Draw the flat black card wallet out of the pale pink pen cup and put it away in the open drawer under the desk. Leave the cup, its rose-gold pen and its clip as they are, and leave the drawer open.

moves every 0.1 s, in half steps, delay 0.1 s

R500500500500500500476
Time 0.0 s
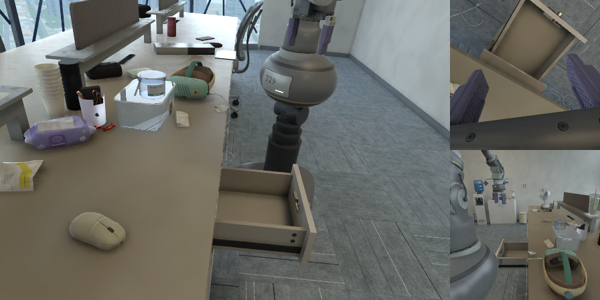C531 R559542470500600500568500426094e578439540

R488500503498502501500
R473500508497504504500
R443498520494506507500
R411498531494510511500
R384498539492514515500
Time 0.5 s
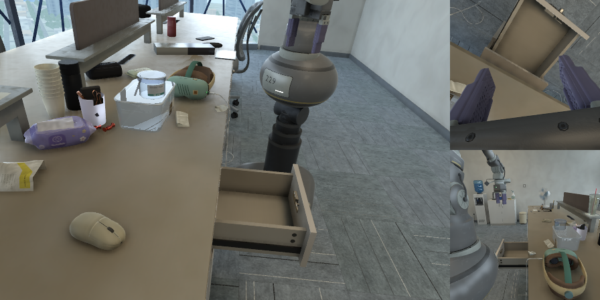C531 R554542472498600498566500425070e577439542

R362498545490516516500
R355498548489518518500
R349498551487518519500
R347498552487518519500
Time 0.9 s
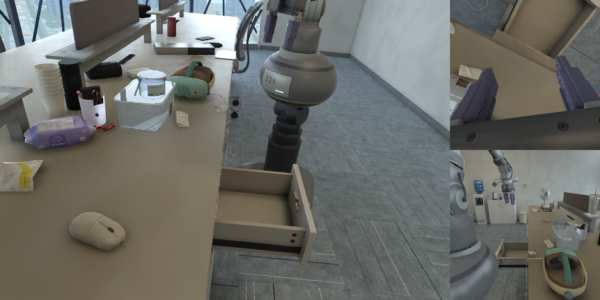C531 R534541478490599493560501420070e573438545

R346498552487518519500
R346498552490518520500
R347498552490518520500
R357498547490516520500
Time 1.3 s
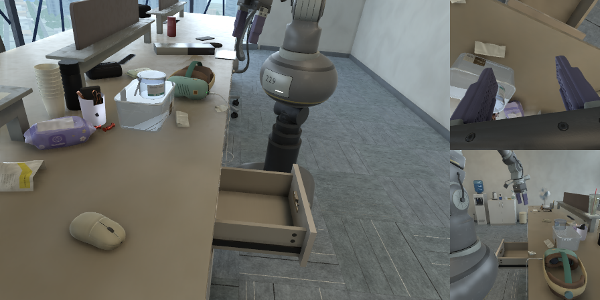C531 R510541486480597488552501414070e567438546

R370498543491516518500
R393498537492512515500
R420498527494510511500
R449498517494506507500
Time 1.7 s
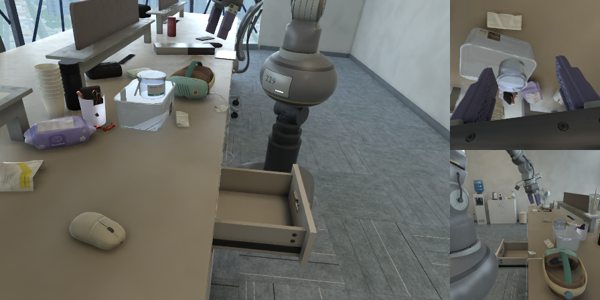C531 R491541492470594486545500411070e562439546

R471498509
hold
hold
hold
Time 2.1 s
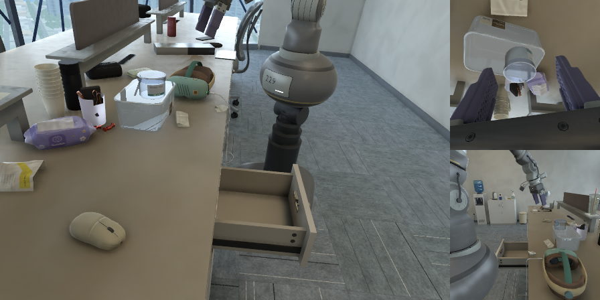C531 R486541493468593484543500410070e561440546

R498500501501500502480
R483502501499498503500
R463506502499496503500
R429510504498492505500
R400514507496490506500
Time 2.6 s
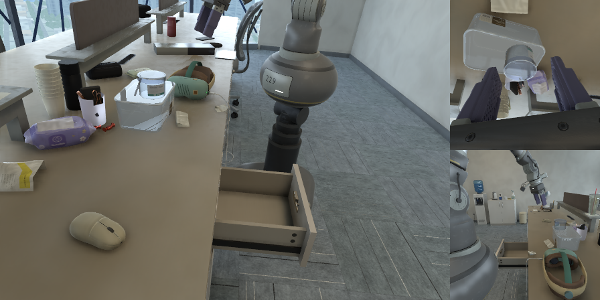C531 R483541493467593484544500410050e558441545

R374518508493486510500
R359522511493484510500
R350522510493482512500
R346522510493482512500
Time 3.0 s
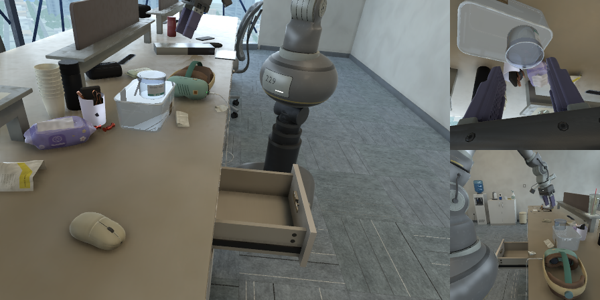C531 R465544494465591479550500414050e545446544

R346524510493482512500
R347528508493484512500
R355540502492484511500
R365552495493486510500
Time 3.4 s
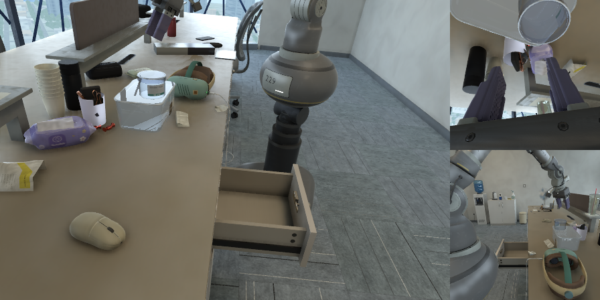C531 R442548495462588473558500419050e527457545

R383566486
R399578479
R421584473497498504500
R435584471
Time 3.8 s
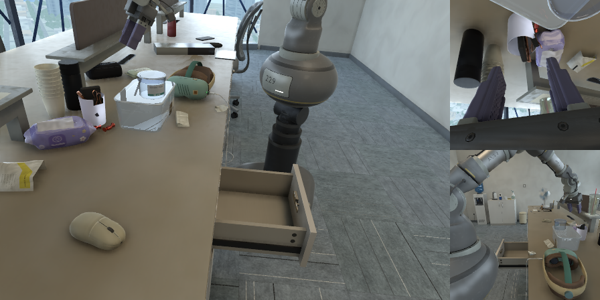C531 R424558493461587470562500421050e514472544

R452570474
R466552479
R481532487
hold
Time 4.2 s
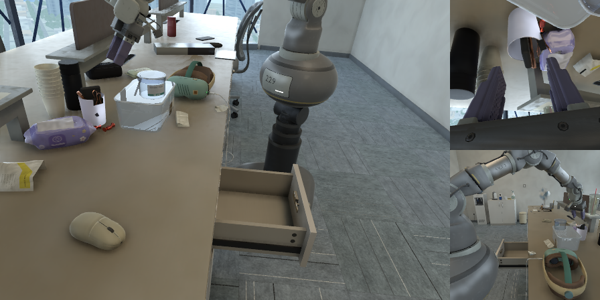C531 R416569489460586469562500422050e508483541

hold
R499500498
hold
hold
R493512494497500504471
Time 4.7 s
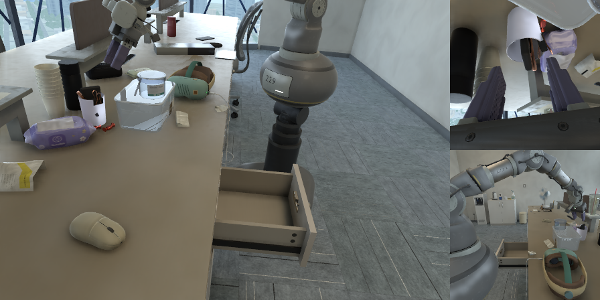C531 R415570489460586469562500422050e508484541

R484528490493500510500
R474546483489500514500
R468558479488502517500
R467556478488502517500
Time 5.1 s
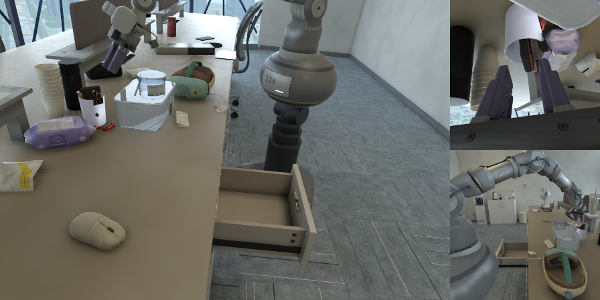C531 R412575487455583465562501422021e505488541

R470550479491502513500
R474542481
R477538484
R480534485
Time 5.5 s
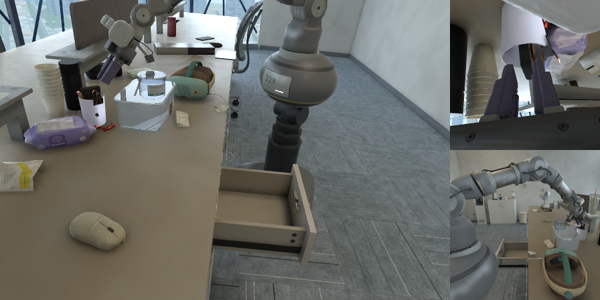C531 R408583484451579463561501421021e503497541

R484530485
R489520490
hold
hold
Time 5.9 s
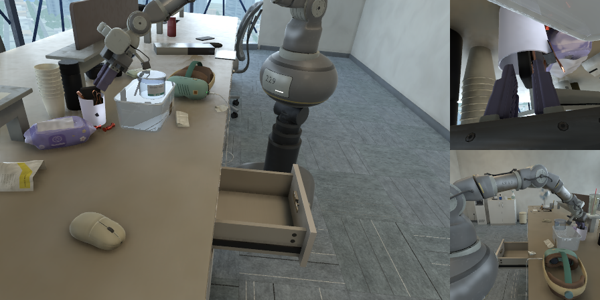C531 R406587482451579463561501421021e502503539

R500500500501500502479
hold
hold
R500498500
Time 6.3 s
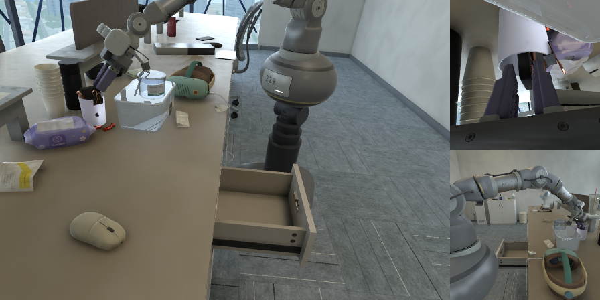C531 R406587482450578463561501421013e502503539

hold
hold
hold
hold
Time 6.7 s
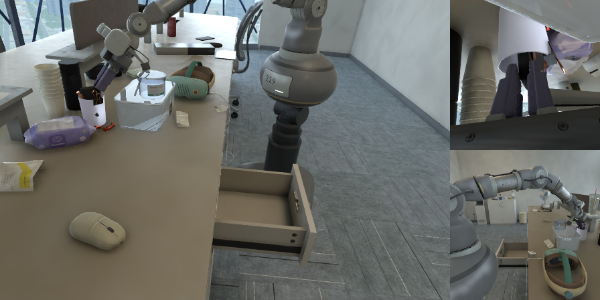C531 R405587482450578463561501421013e502503539

hold
hold
R499498503
hold
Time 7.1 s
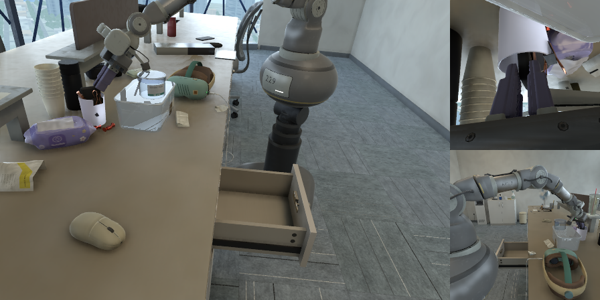C531 R405587482450578463561501421013e502503539

hold
R500496500
hold
hold
R492508511487498491500
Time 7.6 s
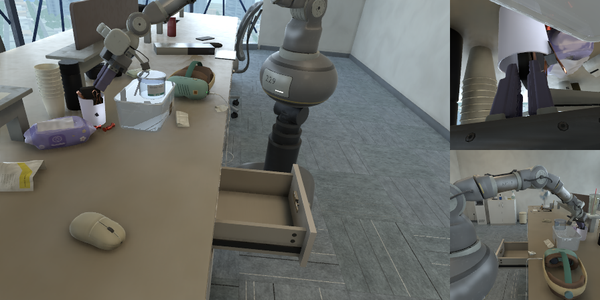C531 R405587482450578463561502421013e502503539

R487514519479498483500
R493518512488498493500
R504518498504498505500
R503518496505498502500
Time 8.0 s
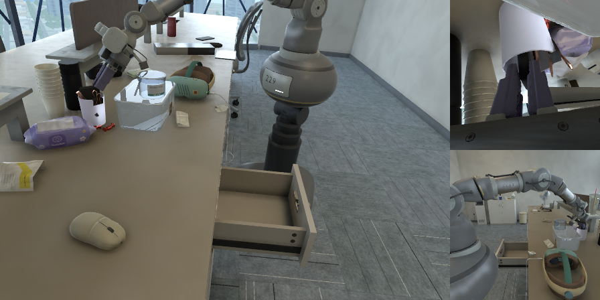C531 R404587484454577456562492422013e499506544

R495518504497496493500
R497518504497496495500
R505516496509496505500
R504516498505496502500
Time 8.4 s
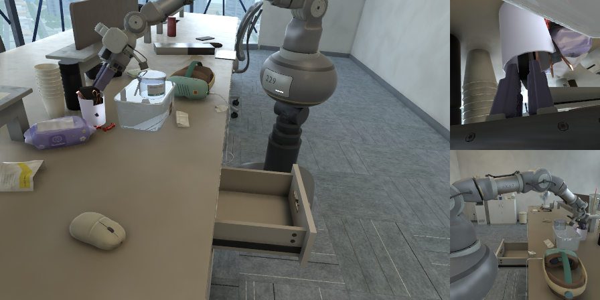C531 R404587484455577455563492423013e498506545

R496518506497496493500
R497516504497496495500
R505516496509496505500
R503516496507496501500
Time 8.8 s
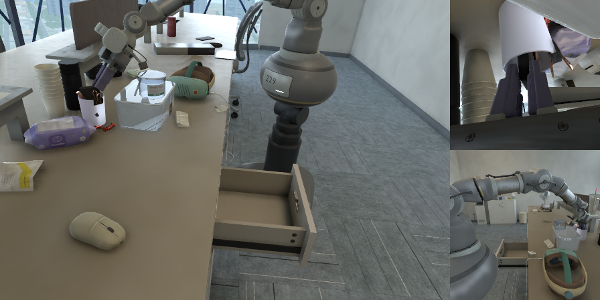C531 R404587484456577454564492424013e498507546

R496516506497496493500
R498516505499496494500
R505516497509498505500
R504516498507498501500
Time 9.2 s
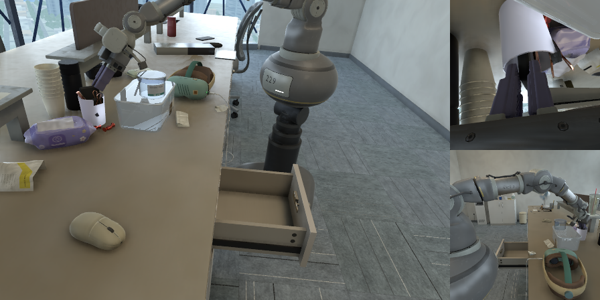C531 R404587484456577454565492425013e498507546

R496516506497496493500
R497516504499496494500
R505516496509496505500
R503516496507496501500
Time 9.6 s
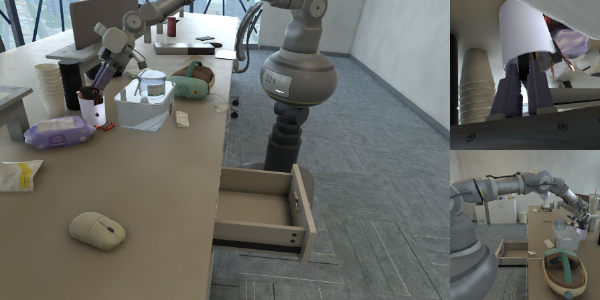C531 R403587484457577453566492426013e497508547

R496516506497496493500
R498516505497496495500
R505516497509496505500
R504516498507498501500
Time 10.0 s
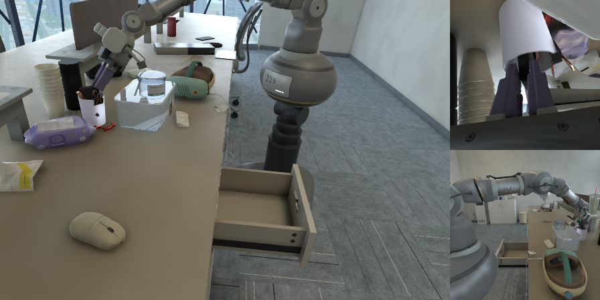C531 R403587484458577452568492427013e497508547

R495516504497496493500
R497516504500496496500
R507516497509496505500
R504516498508496503500
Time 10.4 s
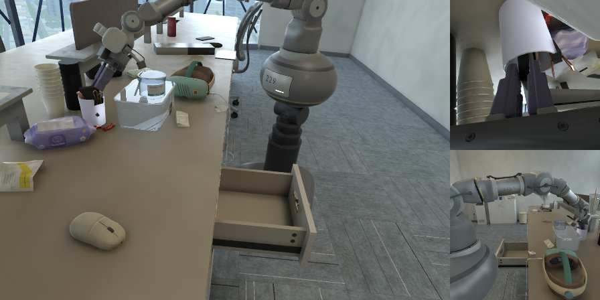C531 R403587484459577452569492428013e497509548

R496516506497496493500
R497516504499496494500
R505514497509496505500
R503516496505498502500
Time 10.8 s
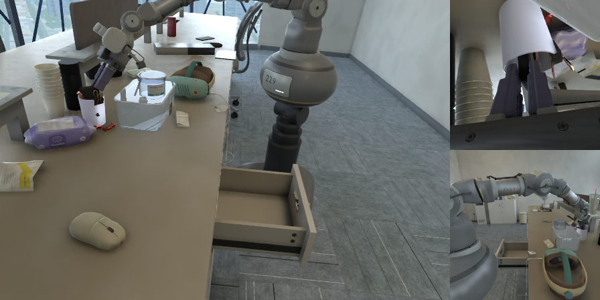C531 R403588484459577451570492429013e496510548

R495516504497496493500
R497516504499496494500
R505514497509496505500
R505516497506496504500
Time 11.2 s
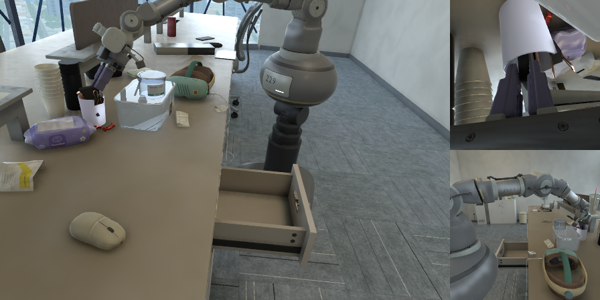C531 R403588484460577451571492430013e496511549

R496516506497496493500
R497516504500496496500
R505514497509496505500
R504514498506498504500
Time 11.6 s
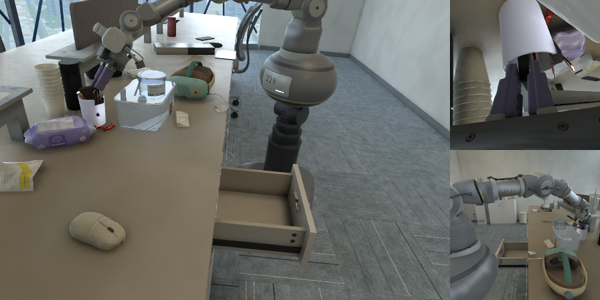C531 R403588484461577450572492431013e496511549

R495516504497496493500
R497516504499496494500
R507514497509496505500
R504514498505498502500
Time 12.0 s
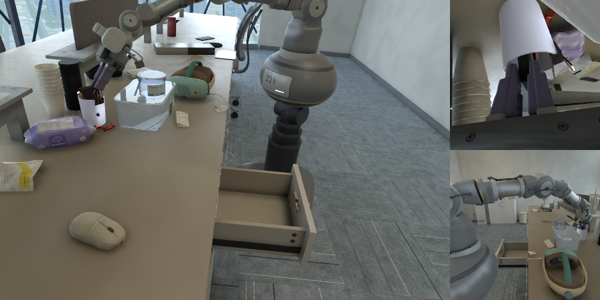C531 R403588484462577449573492433013e496512549

R495516504497496493500
R497514504499496494500
R508514494511496508500
R515514489517498517500
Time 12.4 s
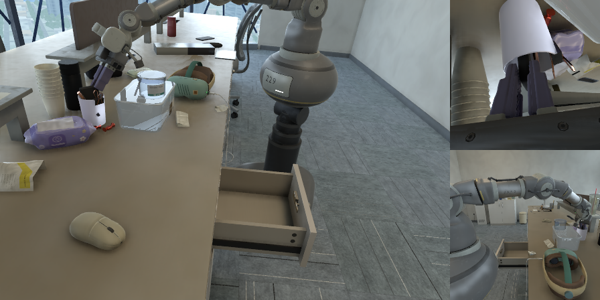C531 R403588484463577449574492434013e496513550

hold
hold
hold
R503512501
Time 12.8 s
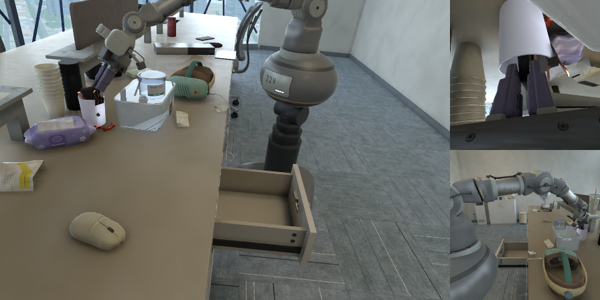C531 R404588483457577453575501434013e497508548

hold
hold
R501506502503500496500
R501502502
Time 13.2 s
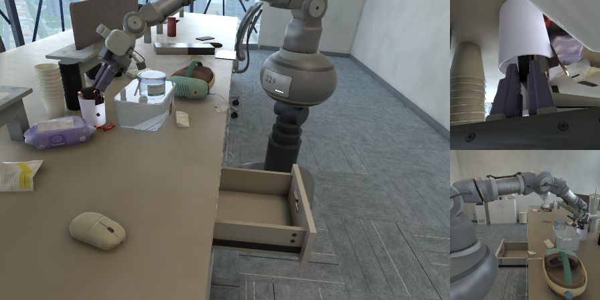C531 R404588483457577453575502434013e497508548

R502500499503510496500
R504500498501518497500
R505500497502528499500
R504502498499530498500
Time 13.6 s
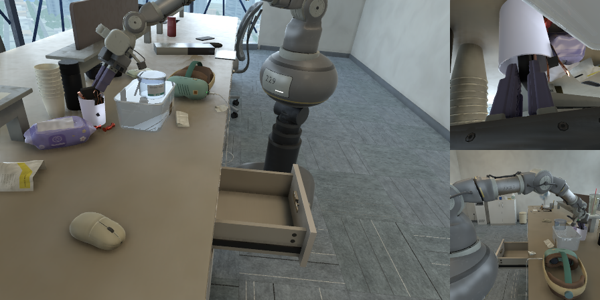C531 R405588482455578456570501429013e498506545

R497510508490522489500
R490514516481512483500
R495514509491504491500
R504514498506500504500
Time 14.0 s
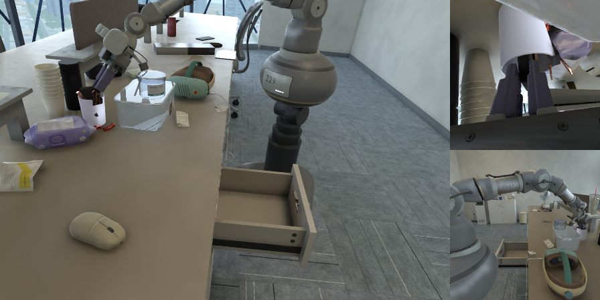C531 R404588484455577455563492423013e498507546

R504514498505498502500
R496516506497496493500
R498514505497496495500
R505514496508496503500
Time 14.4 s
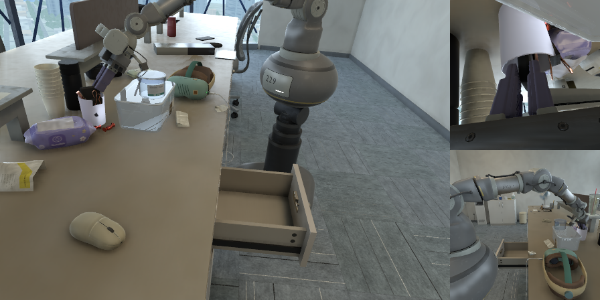C531 R404588484455577455564492424013e497508547

R504514498505496502500
R496514506497496493500
R498514505497494495500
R505514496509496505500
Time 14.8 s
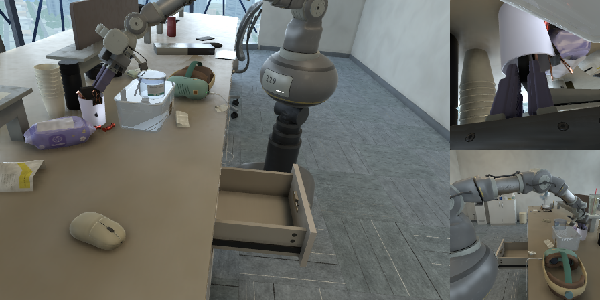C531 R404588484456577454565492425013e497508547

R503514496507496501500
R494514505497496493500
R495514504497496495500
R505514497509496505500
